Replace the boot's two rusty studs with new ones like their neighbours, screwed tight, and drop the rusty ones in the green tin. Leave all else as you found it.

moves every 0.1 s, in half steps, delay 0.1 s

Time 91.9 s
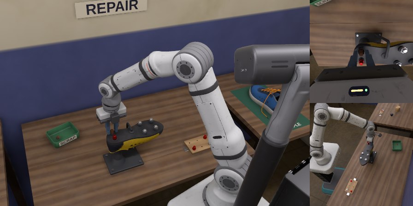C540 R465721467499600500592501540023e531608428

R500500500500614500500
R500500500500614500500
R500500498498614500500
R500498498498614500500
R500498500498614500500
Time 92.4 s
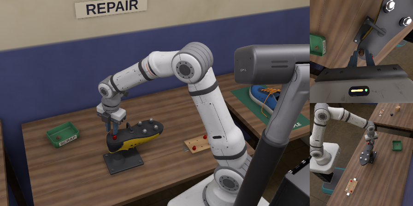C540 R465721467500600500577500436023e531609428

R500500500500614500500
R502500500500614500500
R500500500500614500500
R500500500498614502500
R500500500498614502500
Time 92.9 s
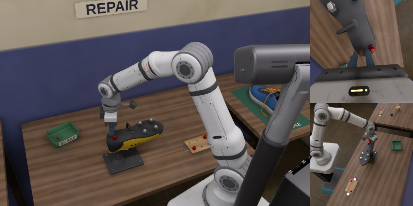C540 R465721467500600500487500401023e531609428

R502500500498614500500
R500500500500614500500
R500500500500614500500
R500500500500614500500
R500500500498614502500
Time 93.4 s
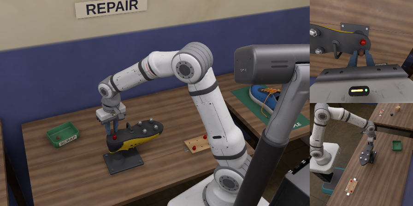C540 R465721467500600500409500458023e531609428

R500500500498614502500
R500500500498614500500
R500500500500614500500
R500500500500614500500
R502500498500614502500
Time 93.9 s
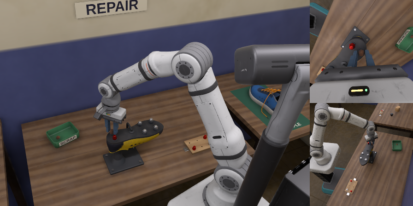C540 R465722467500600500416500554023e530609428

R500500500498614502500
R500500500498590500500
R500498500500548500500
hold
hold
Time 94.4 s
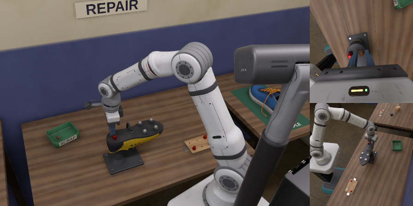C540 R465721467500600500472500596023e531609428

hold
R500500500500500500477
R500500500
hold
hold
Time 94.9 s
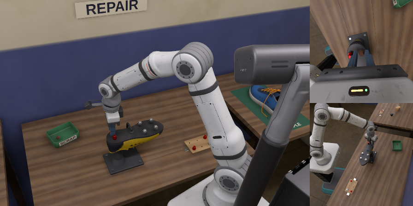C540 R465721467500600500472500596018e531609428

hold
hold
R500500500500476500500
R500500500500434500500
R500500500500400498500
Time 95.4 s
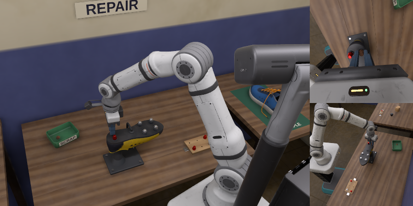C540 R465721467499600500462500592015e531609428

R500500498500388498500
R500500498502386500500
R500500498502386500500
R500498498502386498500
R500498498500386498500
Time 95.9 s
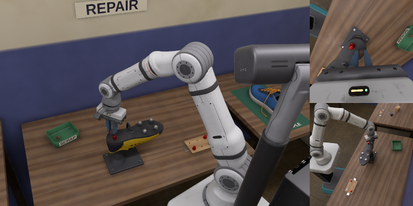C540 R465721467499600500404499529015e531608428

R502498498500384498500
R502498498502386500500
R502498498502386500500
R502498498502386498500
R502498498502386498500
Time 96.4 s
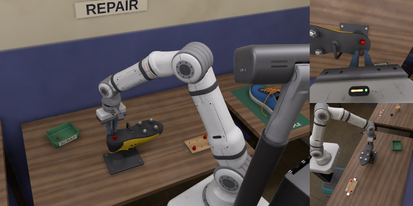C540 R465721467499600500431499427015e531609428

R502498498502386498500
R502498498502386498500
R502498500502384498500
R502498500502386498500
R502498500502386500500
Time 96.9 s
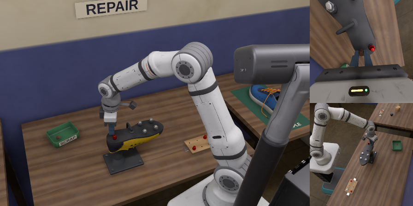C540 R465721467500600500515500401015e531609428

R502498500502386500500
R502498500502386500500
R502498500502386500500
R502496500502386500500
R502496500502386500500
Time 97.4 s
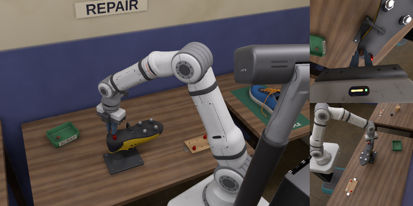C540 R465721467500600499595500469015e531609428

R502496500504386501500
R502496500502386500500
R502496500502384500500
R500496500502410500500
R500496500502452500500
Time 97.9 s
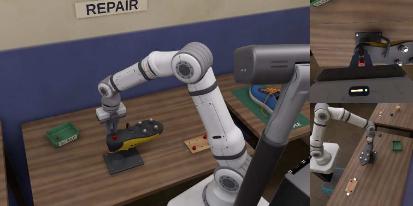C540 R465721467500600500577500564015e531609428

hold
hold
hold
R500496500500500500510
R500496500500500500509
hold
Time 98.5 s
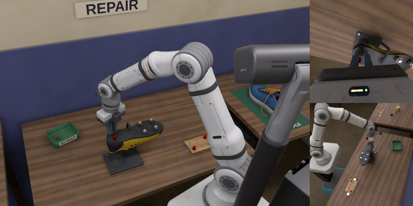C540 R465721467500600500569500572015e531609428

hold
R500502500500524500500
R500502500500568500500
R502500500500600502500
R502500500500612502500
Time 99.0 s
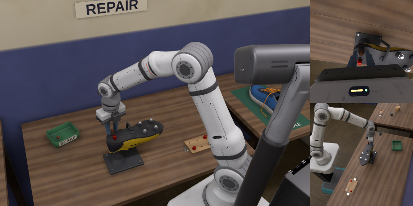C540 R465721467500600500587500548024e531608428

R502500500498614500500
R500500500498614500500
R498500500498614500500
R500500498500614500500
R500500500500614500500
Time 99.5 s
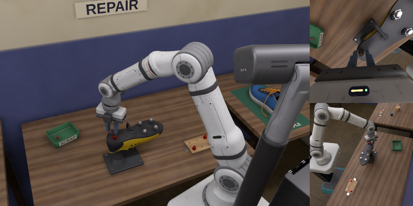C540 R465721467500600500588500452024e531609428

R500500500500614500500
R500500500498614502500
R500500500498614502500
R500500500498614500500
R500498500498614500500
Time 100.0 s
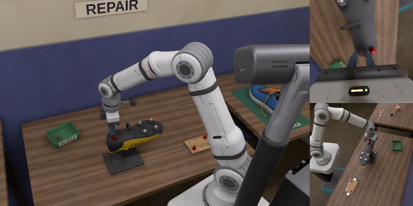C540 R465721467499600500517500401024e531608428

R500500500500614500500
R502500500500614500500
R500500498500614500500
R500500500498614502500
R500500500498614502500
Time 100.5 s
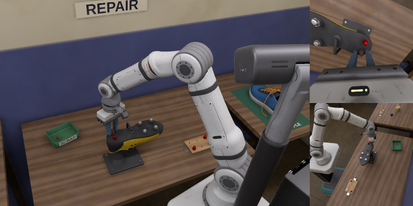C540 R465721467500600500419500441024e531609428

R502500500498614500500
R500500500500614500500
R500500500500614500500
R500500500500614502500
R500500500498614502500
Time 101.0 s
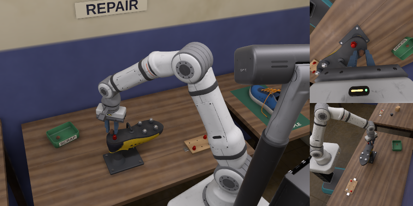C540 R465721467500600500407500537024e531609428

R500500498498614500500
R500498500498614500500
R500500500500590500500
R500500500500548500500
hold
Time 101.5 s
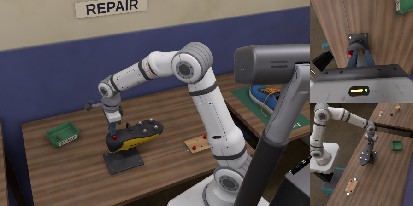C540 R465721467500600500470500596024e531609428

hold
hold
R500500500500500500476
hold
hold
hold
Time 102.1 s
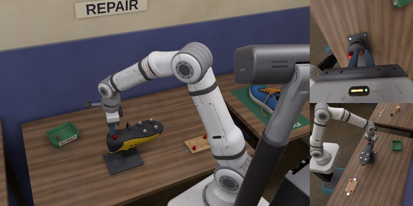C540 R465721467500600500473500596016e530609428

hold
hold
R500498500500476500500
R500498500502432500500
R502498500502400500500
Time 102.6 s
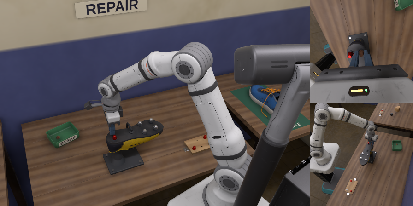C540 R465721467500600500462501592015e530609428

R502498500502388500500
R502498500500386500500
R502498500502386500500
R502498500502386500500
R502498500502386500500
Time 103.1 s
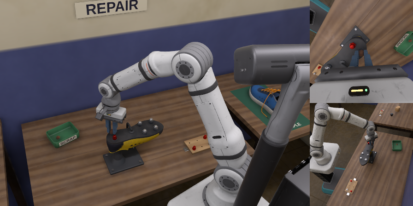C540 R465721467499600500400500509015e531609428

R502498500502386498500
R502498500502386498500
R502498500502386500500
R502496500502386500500
R502496500502384500500
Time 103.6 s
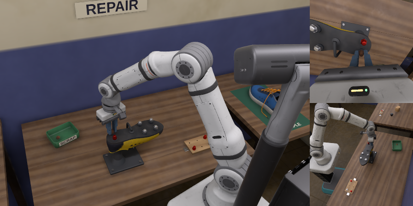C540 R465721467499600499431499427015e531609428

R502496500502384498500
R502496500502386498500
R502496500502386500500
R502496500502386500500
R502496500502386500500
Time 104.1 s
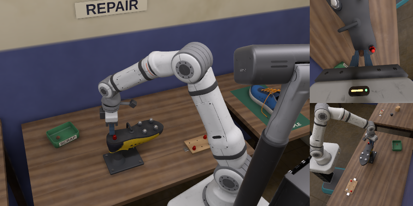C540 R465721467500600499535499406015e531609428

R502496500502386500500
R502496500502386500500
R502496500504386501500
R502496500502386500500
R502496500502386500500
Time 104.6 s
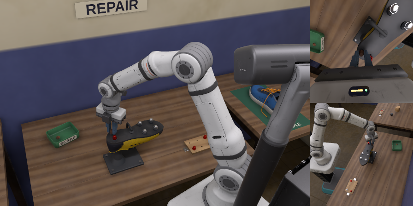C540 R465721467500600499598500479015e531609428

R502496500502386500500
R502494500502384500500
R502494500502384500500
R502494500502410500500
R502494500502454500500
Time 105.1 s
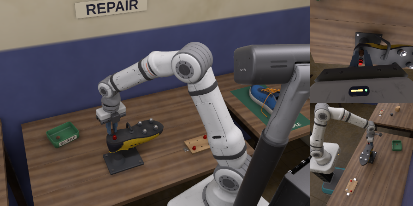C540 R465721467500600499574500568015e531609428

R502494500502486500500
hold
hold
R502498500500500500500
hold
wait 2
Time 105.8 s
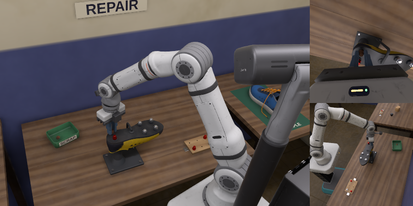C540 R465721467500600499569500573015e531609428

R500500500500500500500
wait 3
R500500500500500500510
R500500500500500500508
hold
hold
R502498500500512500500
R502496500500552500500
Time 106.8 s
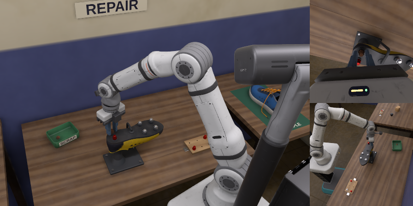C540 R465721467500600499569500573023e530609428

R500496500500590500500
R500498500500610502500
R500498500500614502500
R500498500500614500500
R500500498498614500500
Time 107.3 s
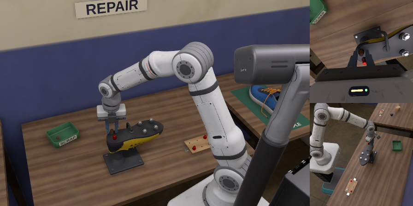C540 R465721467499600500600501499023e531608428

R500500498498614500500
R500500500498614500500
R500500500500614500500
R500500500500614500500
R500500500500614500500
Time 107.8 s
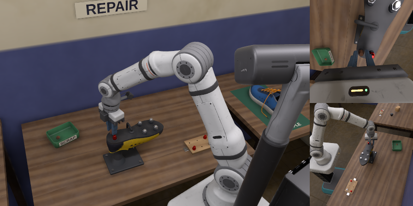C540 R465721467500600500561500420023e531608428

R500498500498614502500
R500500500498614502500
R500500500498614500500
R500500500498614500500
R500500500500614500500
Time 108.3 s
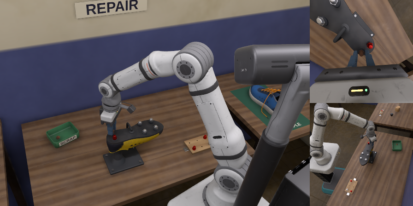C540 R465721467500600500456500410023e531609428

R500500500500614500500
R500500498500614500500
R500500500498614502500
R500500500498614502500
R500500500498614500500
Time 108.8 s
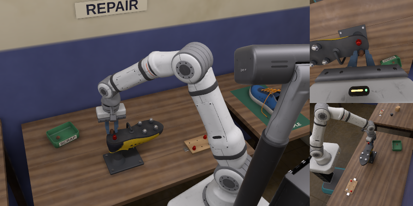C540 R465721467500600500401500489023e531608428

R500500500500614500500
R500500500500614500500
R502500500500614502500
R500500500498614502500
R500500500498604500500
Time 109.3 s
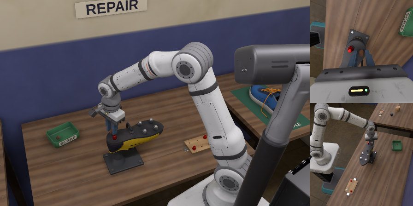C540 R465721467500600500438500578023e531609428

R500500500500566500500
hold
hold
hold
R500498500500500500477
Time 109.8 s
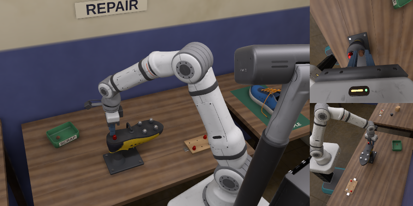C540 R465721467500600500472500596023e531609428

hold
hold
hold
R500500500
hold
R500500500500490500500
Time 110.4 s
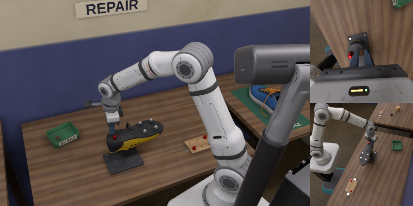C540 R465721467500600500472500596015e531608428

R500500500500450500500
R500500500500410500500
R500500500500390500500
R500500500502388498500
R500500500502386498500
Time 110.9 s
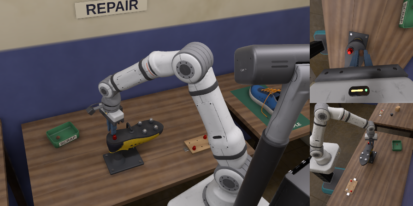C540 R465721467500600499422500562015e531609428

R500500500502386500500
R500500500500386500500
R500498500502386500500
R500498500502386500500
R500498500502386500500
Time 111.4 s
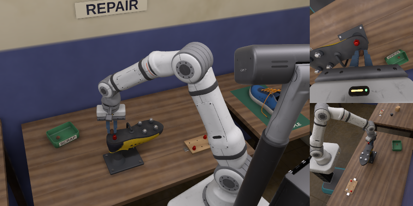C540 R465721467500600500405499467015e531609428

R500498500502386498500
R500498500502386500500
R500498500502386500500
R500498500502386500500
R500498500502384500500
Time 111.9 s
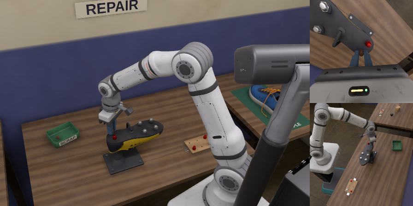C540 R465721467500600499477499403015e531609428

R500498500502386500500
R500498500502386500500
R500498500502386500500
R500498500502386500500
R500498500502386500500
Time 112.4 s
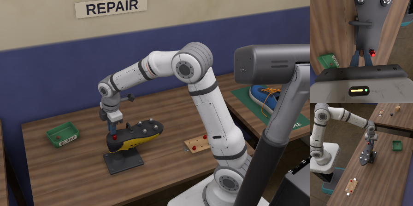C540 R465721467500600499570499429015e531609428

R500498500502386500500
R500498500502386502500
R500496500502386502500
R500496500502386500500
R500496500502386500500
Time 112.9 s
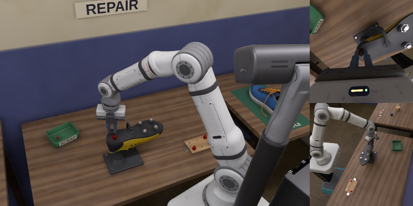C540 R465721467500600500598500521015e531609428

R500496500502396500500
R500496500500434502500
R500496500500474502500
hold
hold
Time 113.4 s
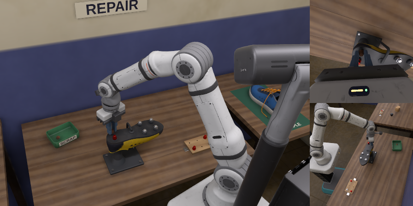C540 R465721467500600499569500572015e531609428

R500496500500500500510
R500496500500500500509
hold
hold
R500502500500510500500
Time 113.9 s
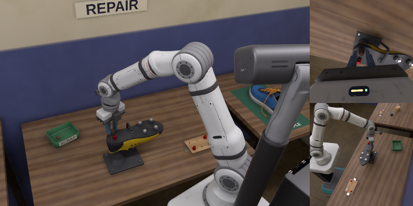C540 R465720467500600500569500572024e531608428

R500502500500546500500
R500500498500584500500
R502500498500604502500
R502500500500608502500
R500500500498608500500
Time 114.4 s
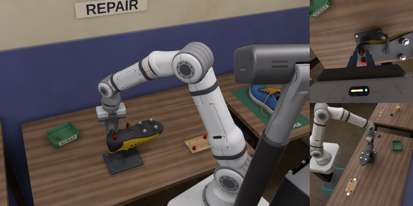C540 R465721467499600500599501513024e531608428

R500500500498608500500
R500500500498608500500
R500500500500608500500
R500500500500608500500
R500500500500608500500
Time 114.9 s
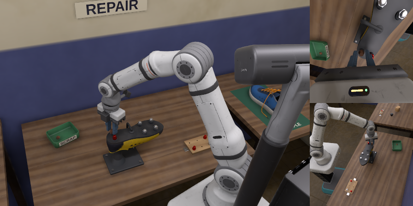C540 R465721467500600500568500426024e531608428

R500500500498608500500
R500500500498608502500
R500500500498608502500
R502500498500606500500
R500500500500606500500
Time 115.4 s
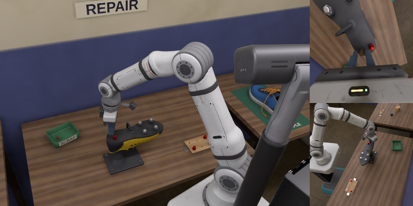C540 R465721467500600500479500402024e531608428

R500500500498608500500
R500500500498608500500
R500500500498608500500
R500500498500608500500
R500500500500608502500
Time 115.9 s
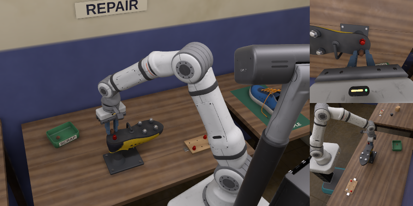C540 R465721467500600500413500451024e531609428

R500500500500608502500
R500500500498598500500
R500500500498562500500
hold
hold
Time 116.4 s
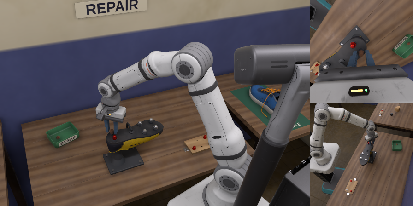C540 R465721467500600499403500524024e530609428

hold
R500498500500500500476
hold
hold
hold
R500500500
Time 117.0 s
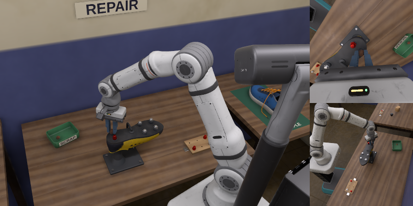C540 R465721467500600499403500524016e531609428

hold
R500500500502490500500
R500500500502454500500
R500500500500416500500
R500500500500396500500
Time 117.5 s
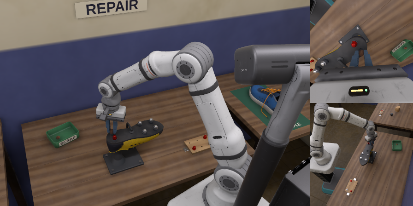C540 R465721467500600499400500495015e531609428

R500500500502392500500
R500498500502392500500
R500498500502392498500
R500498500502392500500
R500498500502392500500
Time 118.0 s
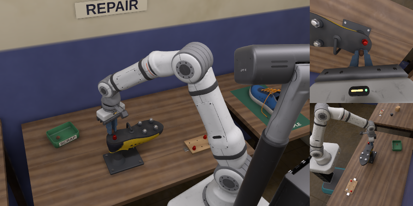C540 R465721467500600499447499415015e531609428

R500498500502392500500
R500498500502392500500
R500496500502394500500
R500496500502394500500
R500496500502392500500
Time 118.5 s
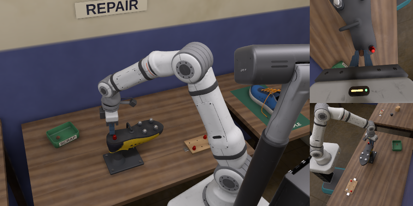C540 R465721467500600499537499407015e531609428

R500496500502392500500
R500496500502392500500
R500496500502392500500
R500494500502392502500
R500494500502392502500
